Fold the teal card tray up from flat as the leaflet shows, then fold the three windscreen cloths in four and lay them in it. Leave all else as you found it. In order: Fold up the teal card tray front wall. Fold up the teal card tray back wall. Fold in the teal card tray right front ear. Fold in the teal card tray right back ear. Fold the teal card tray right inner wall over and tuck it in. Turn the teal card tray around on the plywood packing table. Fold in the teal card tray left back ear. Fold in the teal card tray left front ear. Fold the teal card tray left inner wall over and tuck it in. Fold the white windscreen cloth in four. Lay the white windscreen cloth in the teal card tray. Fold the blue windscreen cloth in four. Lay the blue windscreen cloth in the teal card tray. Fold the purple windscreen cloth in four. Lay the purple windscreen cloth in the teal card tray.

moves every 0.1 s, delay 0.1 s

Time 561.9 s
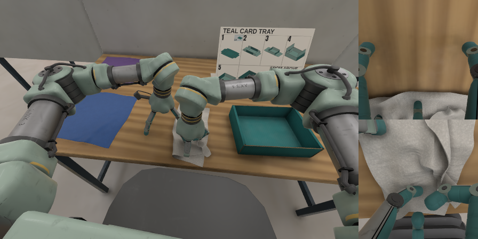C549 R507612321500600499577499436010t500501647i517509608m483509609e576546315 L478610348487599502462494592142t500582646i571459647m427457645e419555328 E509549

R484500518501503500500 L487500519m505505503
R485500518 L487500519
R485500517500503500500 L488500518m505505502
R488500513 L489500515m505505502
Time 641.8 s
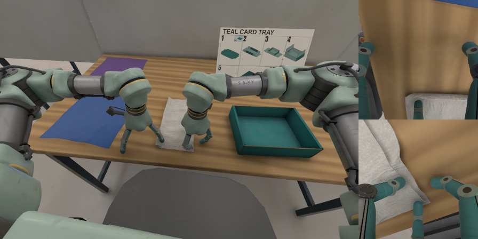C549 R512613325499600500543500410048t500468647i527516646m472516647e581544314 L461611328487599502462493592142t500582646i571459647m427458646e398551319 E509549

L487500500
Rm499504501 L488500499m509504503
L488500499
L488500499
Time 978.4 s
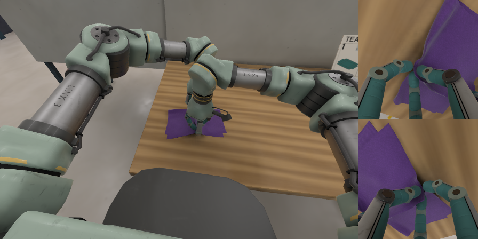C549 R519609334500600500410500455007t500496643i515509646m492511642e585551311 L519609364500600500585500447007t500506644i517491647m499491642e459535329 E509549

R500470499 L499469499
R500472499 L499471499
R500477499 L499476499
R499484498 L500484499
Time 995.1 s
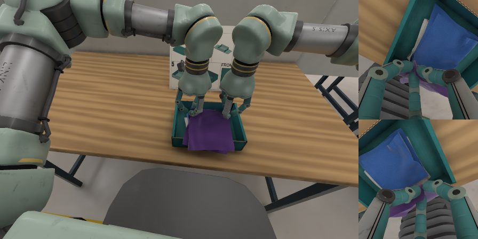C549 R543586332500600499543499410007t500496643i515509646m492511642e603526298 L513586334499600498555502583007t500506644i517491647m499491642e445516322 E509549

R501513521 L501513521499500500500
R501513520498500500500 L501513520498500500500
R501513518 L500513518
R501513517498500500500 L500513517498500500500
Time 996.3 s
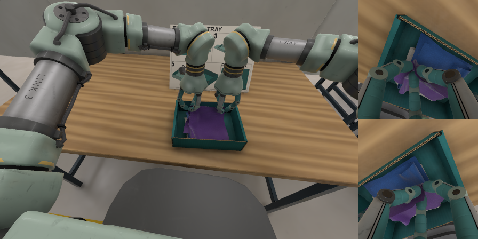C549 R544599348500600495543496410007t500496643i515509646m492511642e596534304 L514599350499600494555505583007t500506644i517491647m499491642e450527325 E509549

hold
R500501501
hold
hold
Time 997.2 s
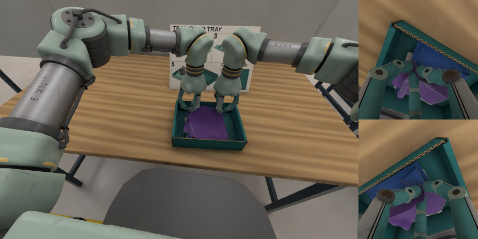C549 R544601349500600495543496410007t500496643i515509646m492511642e595535305 L514600352499600491555508583007t500506644i517491647m499491642e453529326 E509549

L501494507487500501500
L501494507486500501500
L501495506486500501500
L501496506486500501500
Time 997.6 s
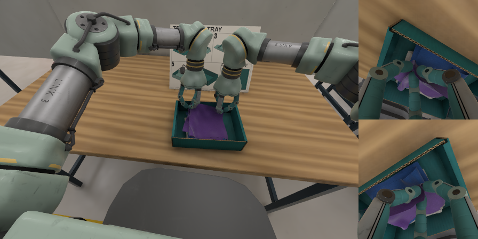C549 R544601349500600495543496410007t500496643i515509646m492511642e595535304 L514599354498597477555520581007t500506644i517491647m499491642e459531326 E509549

L500496506486500501500
L500496507486500501500
L501496506487500501500
L501497504489500500500
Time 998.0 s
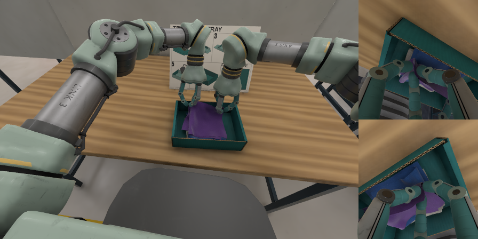C549 R544601349500600495543496410007t500496643i515509646m492511642e595535304 L514598356497593463555533577007t500506644i517491647m499491642e470535325 E509549

L501497502492500500500
L500497500
hold
hold
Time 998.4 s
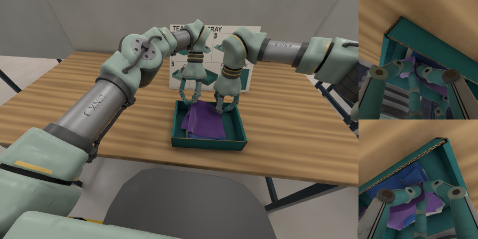C549 R544601349500600495543496410007t500496643i515509646m492511642e595535304 L515598357497589455554539574007t500506644i517491647m499491642e480541323 E509549

L498499496
R499499499
hold
hold
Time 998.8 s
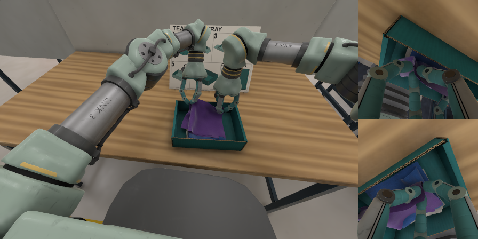C549 R544601349500600495543496410007t500496643i515509646m492511642e595535304 L515598357497589455555540574007t500506644i517491647m499491642e481541323 E509549

R499497499 L496499495502500500500
R499495499499500500500 L496498493505500500500
R499492499498500500500 L496495490510500499500
R499488498 L496492487514500498500
R500484498497500500500 L497488485518500498500
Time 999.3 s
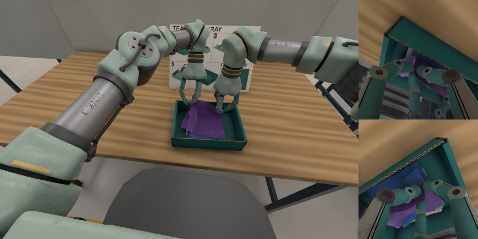C549 R543600349500600494543495410007t500496643i515509646m492511642e594534305 L514598356496591459555536576007t500506644i517491647m499491642e470535325 E509549

R500480497 L497485483521500498500
R500478497497500500500 L498482481522500498500
R500476496 L498480481521500498500
R500472494499500500500 L498476480516500498500
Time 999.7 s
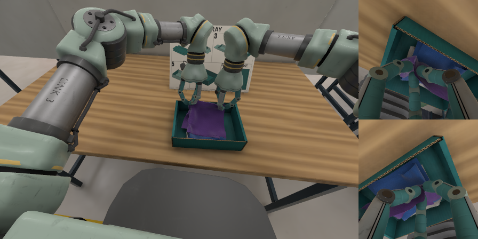C549 R544594349500600491543492410007t500496643i515509646m492511642e594530304 L514594352497598479555519581007t500506644i517491647m499491642e456525325 E509549

R500469490501500500500 L498472481511500498500
R499466485502500500500 L498467481
R499464481503500500500 L498463481504500499500
R498463479503500500500 L498462480503499500500e494473489
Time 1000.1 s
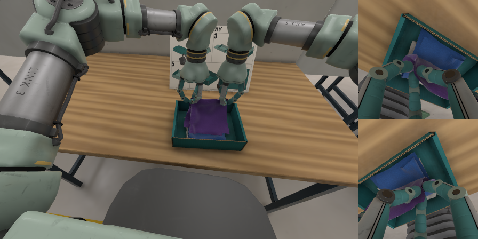C549 R544586346500600492543493410007t500496643i515509646m492511642e595525302 L514586348499600492555507583007t500506644i517491647m499491642e450517322 E509549

R498463478503499500500 L498462479503499500500e495473488
R498463477 L498464478
R498465476502498500500 L498465476502498500500
R498467475 L497466473
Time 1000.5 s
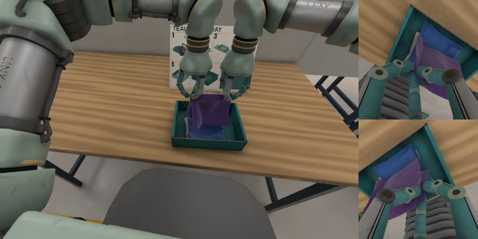C549 R543575340500600495544496410007t500496643i515509646m492511642e598518298 L513575342499600495555505584007t500506644i517491647m499491642e448509318 E509549

R498468473501498500500 L497468471501498500500
R498472471500498500500 L497471468500498500500
R497476470500497500500 L497476467500498500500
R497480468499497500500 L497480465499497500500
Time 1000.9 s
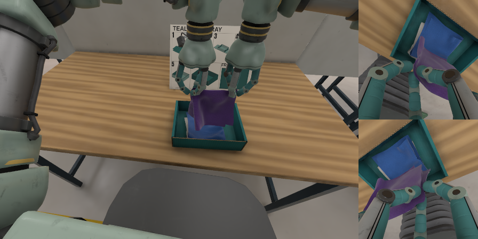C549 R543566333500600496546497411007t500496643i515509646m492511642e601513294 L513566334500600496553504585007t500506644i517491647m499491642e446502315 E509549

R497483466 L497483463498497500500
R497486463498498500500 L497486461
R497489462497498499500 L496489459497498500500
R497493460497498499500 L496492458497498500500
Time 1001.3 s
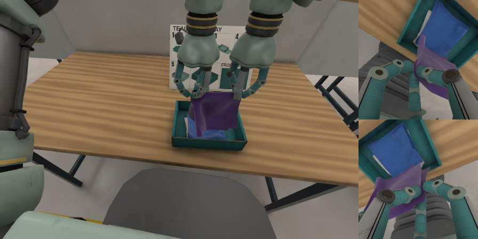C549 R542561323500600495548496412007t500496643i515509646m492511642e603510291 L512561323500600494550505586007t500506644i517491647m499490642e443499312 E509549

R497496459496498500500 L496496457497498500500
R496499458496498500500 L496499457496498500500
R496502457496498500500 L496502456496499500500
R497504458496499500500 L497503457496499500500
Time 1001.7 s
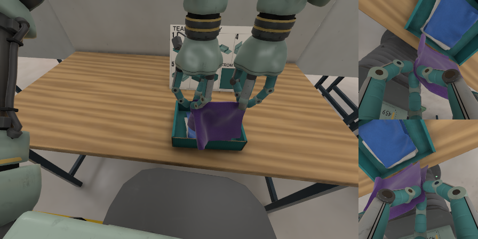C549 R542560311500600492550493414007t500496643i515509646m492511642e606510289 L512560310500600491549508587007t500506644i517491647m499490642e442498312 E509549

R497505461496499500500 L496505460496499500500
R497506468496499500500 L497507466496499500500
R498508475496499500500 L497509475496499500500
R498515483496500500500 L498515483496500500500
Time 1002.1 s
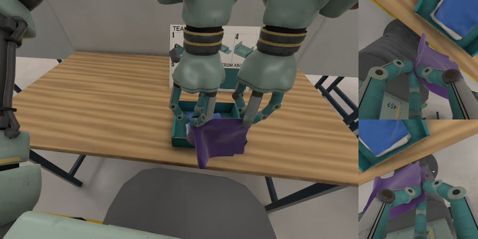C549 R541562300501599488551490415007t500496643i515509646m492511642e608511289 L511562299500599488548511587007t500506644i517491647m499490642e441499313 E509549

R499522489496500500500 L499521489496500500500
R499528493 L499527493
R499530496497500500500 L499530496497500500500
R500526502499500500500 L499527501
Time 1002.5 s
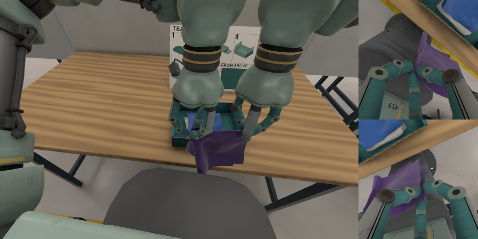C549 R541568296501599484551486415007t500496643i515509646m492511642e609517291 L511568296500599484548514587007t500506644i517491647m499490642e442504316 E509549

R500521508 L500522508500500500500
R501516519502500500500 L501516518502500500500
R501512527 L501512527503500500500
R502510533504500500500 L502510533504500500500
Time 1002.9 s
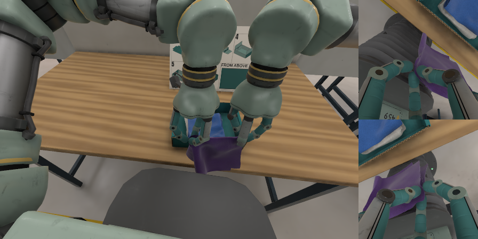C549 R541575299501599484551486415007t500496643i515509646m492511642e608520293 L511575298500599483548515587007t500506644i517491647m499490642e442508318 E509549

R502509535504500500500 L501509536504500500500
R502508536506500500500 L501508536505500500500
R502507535506500500500 L502507535506500500500
R502507535507500500500 L502507535507500500500
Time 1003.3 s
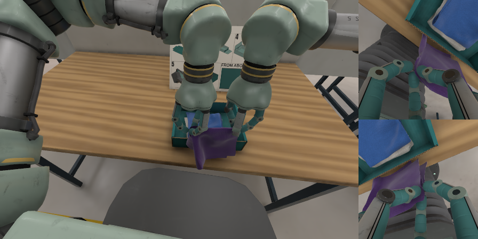C549 R542578310500599488551490415007t500496643i515509646m492511642e607521294 L512578309500599487548511587007t500506644i517491647m499490642e442509318 E509549

R502506535507500500500 L502507535507500500500e504500500
R502507534506500500500 L502508534506500500500
R503508534506500500500 L502508534506500500500
R502509532505500500500 L502509532505500500500
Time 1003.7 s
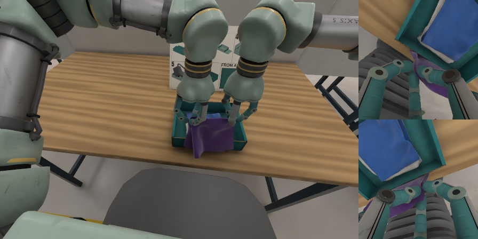C549 R542581321500600494551495414007t500496643i515509646m492511642e606522295 L512581320500600494548506588007t500506644i517491647m499490642e444509319 E509549

R502511532505500500500 L501511532505500500500
R502512530 L501512530
R502513528503500499500 L501513528
R502513525 L501514525
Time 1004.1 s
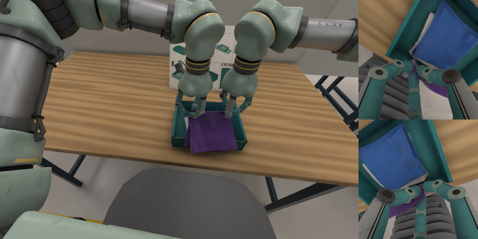C549 R543584331500600498551499414007t500496643i515509646m492511642e604524297 L513584330499600498548502588007t500506644i517491647m499490642e445512320 E509549

R501513523500500500500 L501514523500500500500
R501514521499500500500 L501514520499500500500
R501514519498500500500 L501514519498500500500
R501514518498500500500 L501514518
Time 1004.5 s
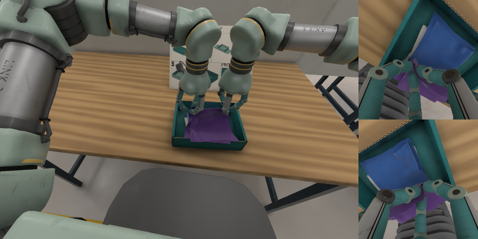C549 R543589338500600498551498414007t500496643i515509646m492511642e601527300 L513589337499600498548502588007t500506644i517491647m499490642e447515322 E509549

R501514517 L500514517498500500500
R500514516499500500500 L500514516
R501514515499500500500 L500514515
R501513515 L501514515499500499500
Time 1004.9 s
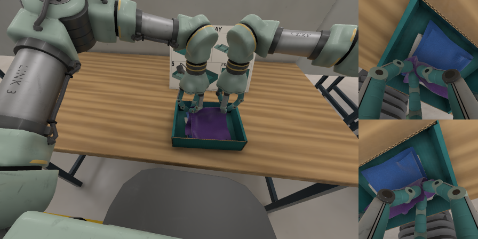C549 R543593343500600496551497414007t500496643i515509646m492511642e598530302 L513593342499600495548505588007t500506644i517491647m499490642e449519323 E509549

R501513514499500500500 L501514514
R501514513 L500514513
R500514511 L500513512
R500511509 L500511509
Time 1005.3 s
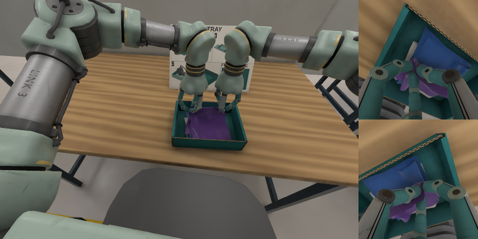C549 R544598348500600495551496414007t500496643i515509646m492511642e596533304 L514598347500600494548505588007t500506644i517491647m499490642e450523324 E509549

R500508506 L500508506
R500504504 L500505503
L499502501
hold
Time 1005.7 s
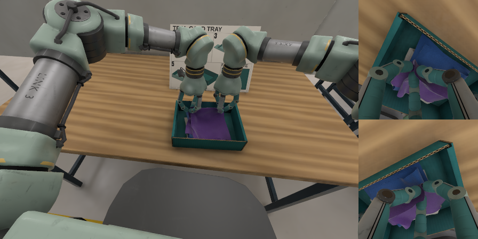C549 R544601350500600495551496414007t500496643i515509646m492511642e595534305 L514601349500600494548505588007t500506644i517491647m499490642e451525325 E509549

hold
R500500499 L499500499
R500501498 L500501499
R500504498 L500504499
R500506497500501500500 L500506498
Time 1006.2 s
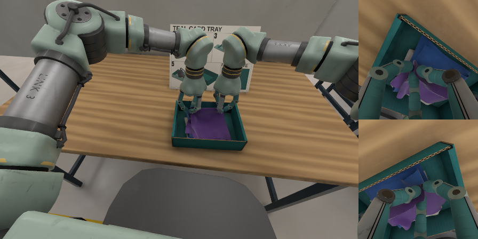C549 R544601350500600495551496414007t500496643i515509646m492511642e595535305 L514601349500600494548505588007t500506644i517491647m499490642e451526325 E509549

R500508497 L499507498500501500500
R499508496 L499508498
R499509496500502500500 L499508498501502500500
R499509496501502500500 L499509498501503500500
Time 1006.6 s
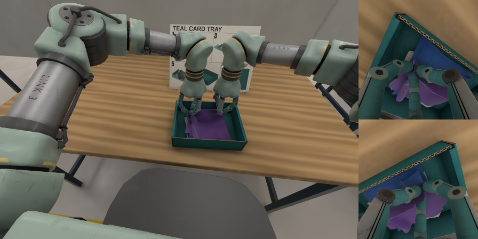C549 R544604350500600495550496414007t500496643i515509646m492511642e595537305 L514604349500600494548505587007t500506644i517491647m499490642e451527326 E509549

R499508495501503500500 L499508497
R500507495502503500500 L499508497501503500500
R500505495 L499506497
R500504495 L499504498501502500500
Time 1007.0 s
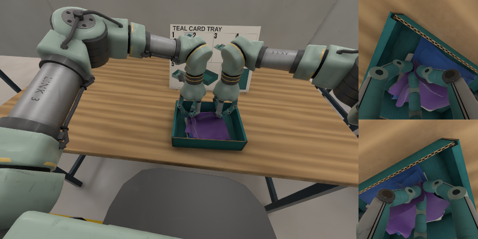C549 R544606349500600496548497412007t500496643i515509646m492511642e597538304 L514607349500600495551504586007t500506644i517491647m499490642e451528326 E509549

hold
hold
hold
hold
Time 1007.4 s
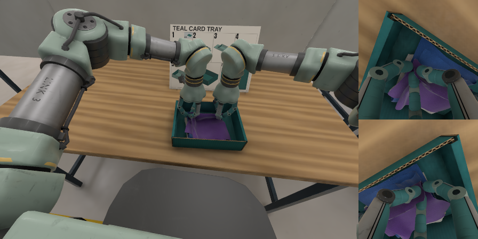C549 R544607348500600497547497412007t500496643i515509646m492511642e597539304 L514608349500600496552504585007t500506644i517491647m498490642e451529326 E509549

hold
Rt500482504i501501500m489498505 Lt500516503m482500505
Rt500478504m488498505 L499499498501500500500t500519503m479500505
R499499499501500499500t500478503m487499505 Lt500519503m477499505
Rt500493501m495501502 Lt500506501m492498502
R499498498502500500500t500503500m501501500 L500498498501500500500t500498500m501499500
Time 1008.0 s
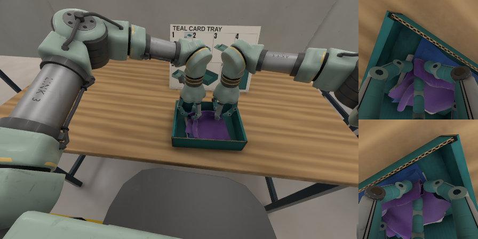C549 R544608348500600497547497412027t500475647i516509646m481508647e597539304 L514608348500600496552503585028t500524647i517491647m479491647e450529326 E509549

Rt500503499i498498499m506499498 L500498498502500500500t500493498i494503498m510502497
R500497498502500500500t500510496i487493494m516493493 L500497498t500487495i486508493m517507493
R500497498t500515492i479488488m522488487 L500497499502500500500t500484493i481511489m520510489
Rt500513494i483490490m518490490 L499497499t500491496i488506494m512506494
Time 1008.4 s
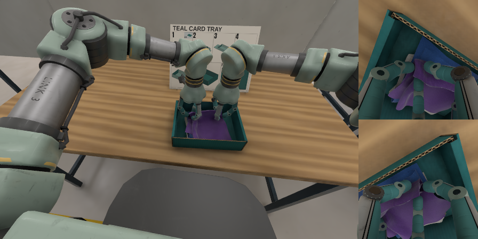C549 R544607348500600499547499412011t500482645i510506644m490506644e598539304 L514607348500600498552502585008t500514644i509495643m490494643e450528326 E509549

R499496499502500500500t500506498i491495495m510495495 L499496499502500500500t500497500i496502499m504502499
R499494500t500503499i495498498m506498498 L499494500t500500501i499500500m502500500
R499491501t500501500i497500500m503500500 L500492501t500501501i500500501m500499501
R500488501t500500501i499501501m501501501 L500488502i500499501
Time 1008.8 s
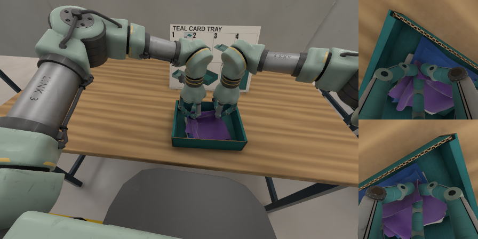C549 R544607348500600500547500412006t500485644i508503643m492503643e598538304 L514606348499600500552501585006t500513645i508496643m490495644e450527326 E509549

R500485502t500499501i500501501m500501501 L500485502i501499501m499499501
R500482502t500499501i500501501m500501501 L500482502t500501501i501499501
R500479502i501501501 L499479502i502499501m498499501
R500476500500501500500m499501501 L498476500t500501501m498499501
